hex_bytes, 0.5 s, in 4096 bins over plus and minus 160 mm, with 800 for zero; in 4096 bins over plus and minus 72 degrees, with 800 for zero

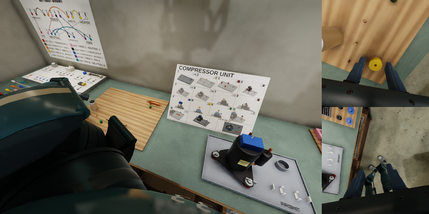R 470 276 -105, 0 100 -1, 12 -1 -99, 48. L -446 525 513, 1 100 0, -15 0 -99, 44. Base. Head 48 41. Camera 554, 0 66 75, 100 0 0

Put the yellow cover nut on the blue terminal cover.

8008008008008008009137FF7FD804800800807F37800800800800800
